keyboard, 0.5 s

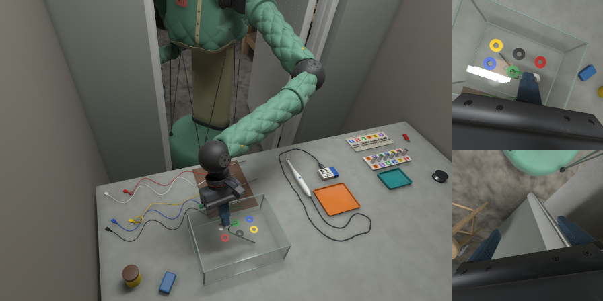R -343 1004 1345, 4 99 -16, 97 -8 -22, 110. L 46 760 439, 20 90 -39, -89 0 -45, 0. Camera 1678, 5 72 69, 100 -6 0

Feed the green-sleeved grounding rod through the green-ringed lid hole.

L> d22 w5
